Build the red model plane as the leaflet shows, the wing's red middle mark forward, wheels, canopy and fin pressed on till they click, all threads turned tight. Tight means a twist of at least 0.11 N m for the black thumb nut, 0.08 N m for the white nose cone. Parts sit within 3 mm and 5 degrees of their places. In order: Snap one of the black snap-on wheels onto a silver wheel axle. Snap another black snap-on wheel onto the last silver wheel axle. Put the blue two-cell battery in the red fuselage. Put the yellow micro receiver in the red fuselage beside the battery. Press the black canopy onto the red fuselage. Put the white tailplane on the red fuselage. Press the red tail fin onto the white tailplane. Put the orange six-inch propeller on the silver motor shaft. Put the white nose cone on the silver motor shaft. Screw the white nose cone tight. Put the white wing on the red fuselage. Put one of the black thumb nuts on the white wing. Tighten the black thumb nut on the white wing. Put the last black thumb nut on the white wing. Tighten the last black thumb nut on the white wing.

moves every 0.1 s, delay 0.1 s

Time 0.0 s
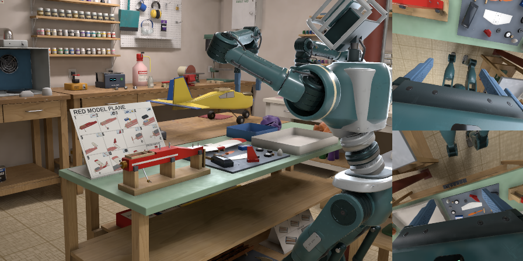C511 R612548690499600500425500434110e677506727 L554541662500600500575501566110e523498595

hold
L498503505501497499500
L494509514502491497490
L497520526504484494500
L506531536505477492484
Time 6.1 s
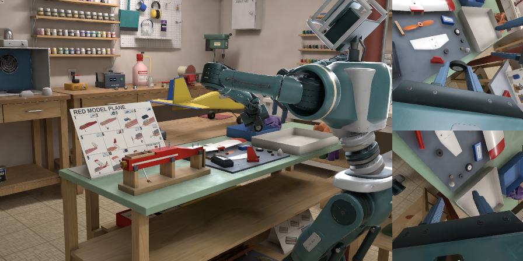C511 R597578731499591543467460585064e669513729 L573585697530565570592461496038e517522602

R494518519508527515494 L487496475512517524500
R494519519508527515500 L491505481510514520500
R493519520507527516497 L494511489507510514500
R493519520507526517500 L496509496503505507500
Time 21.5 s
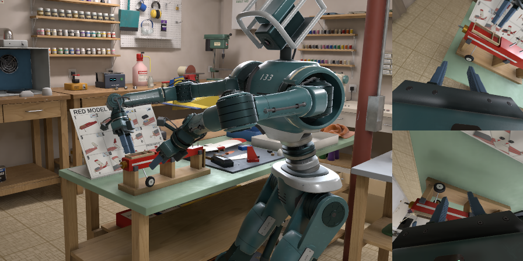C511 R437601648531590469515528595048e491544691 L473592578445570546552485584048e527533485

R507488534499470515500 L509465452503483488500
R508489534500471514500 L509464452503482488504
R507493530501475511500 L508464451502482489500
R505497523501482508500 L508465452502482489505
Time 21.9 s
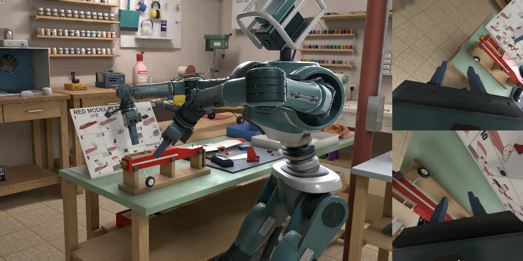C511 R440595663521596480465527590048e500540702 L476577557448578535525475593048e542518474

R503500513500490504500 L508465450502480489500
R501500504500497501500 L509465451501480491500e531486489
L509465451501480491500e529486492
L508465450501479491500
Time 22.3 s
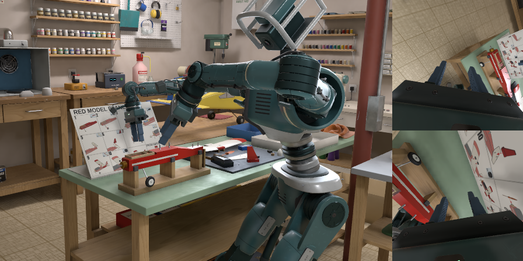C511 R442595669516597483448523582048e504539706 L480561536452585522494472596053e557512467

L508465450501479492500
L508466451501479493503
L508466450501479494500
L508465449500479495500
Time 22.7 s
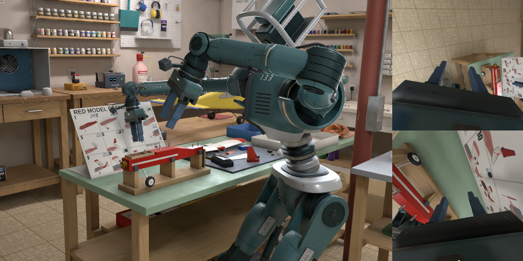C511 R442595669516597484448523582048e504539706 L483546514457590509462473588055e567509465

L509466449499480495500e512492500
L509466448499480496500e510489502
L508467448499480497500
L508468449499481497500
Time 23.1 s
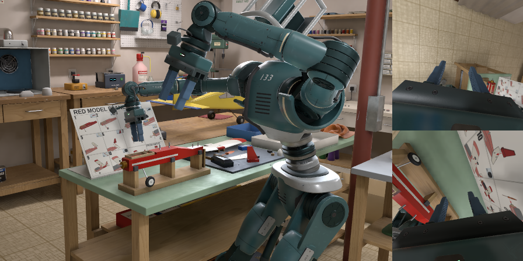C511 R442595669516597483448523582048e503539706 L487531492462592496435476573056e573506465

L508470449499482497500
L508473452499483498500
L506482462499489499500
L504492473499494500500
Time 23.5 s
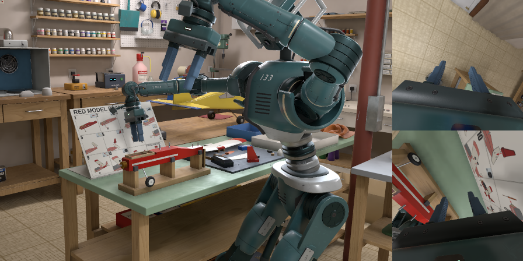C511 R442595669516597484448523582048e503539706 L491518470468594486418479553056e573503466

L501498486
hold
hold
hold
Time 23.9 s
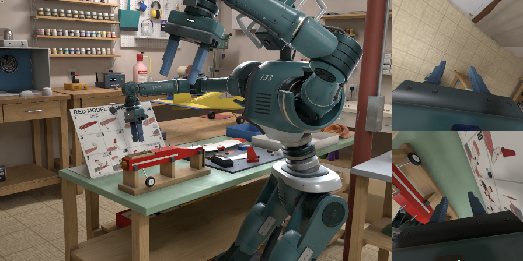C511 R442595669516597484448523582048e504539706 L492516463469594484415480549056e573503466

B500500499
B501501493
B503504483
B506507470
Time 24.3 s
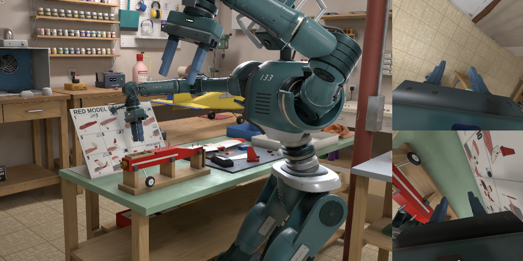C511 R442595670516597483449523583048e504539706 L490516463468593484415480549056e572503466

B509510459
B512512449
B513513440
B515514433
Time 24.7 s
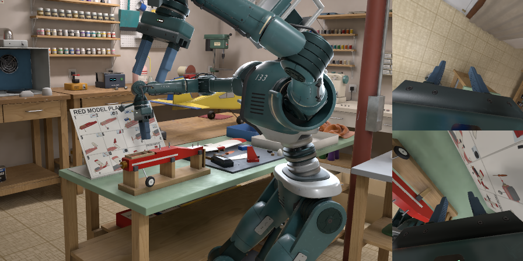C511 R448595679515597482457523587048e515539710 L476516469467593487420480557056e554503463

B516515429
B516516426
B516517423
B516516426
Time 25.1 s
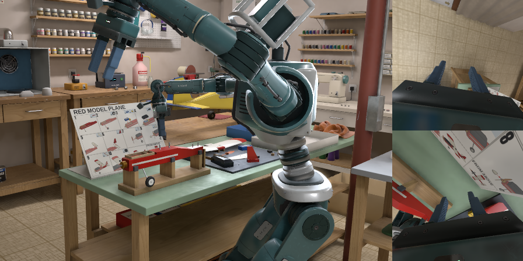C511 R464595698510597479476523594048e537539713 L447516486465594494434480573056e521502464

L501500500 B516516428
B515514435
B513513441
B511511450
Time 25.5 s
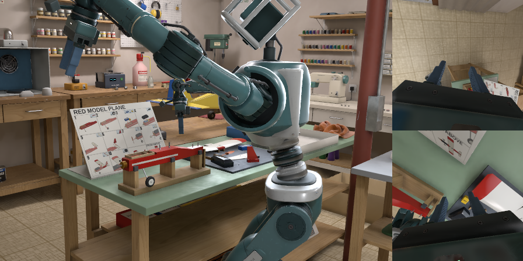C511 R487595714505597477500523597048e558539712 L418516513465594503454480587056e489503472

B508509460
B506506471
B503503484
hold
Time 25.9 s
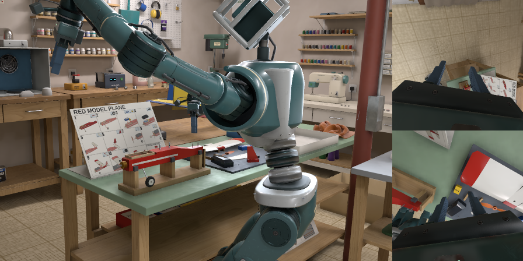C511 R499595720502597477512523597048e571539709 L407516529465594507465480591056e471503480

hold
hold
hold
hold
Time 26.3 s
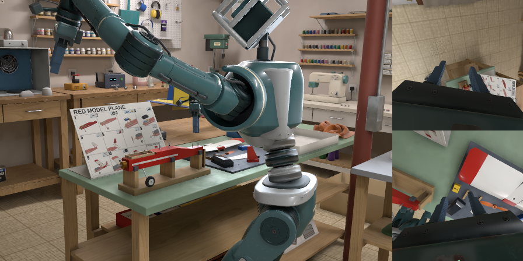C511 R501595721502597477514523596048e572539709 L406516531465594508466480592056e470503481

R508497506500499500500
R518495514501497501500
R530498523502493502500
R538504529503490502500
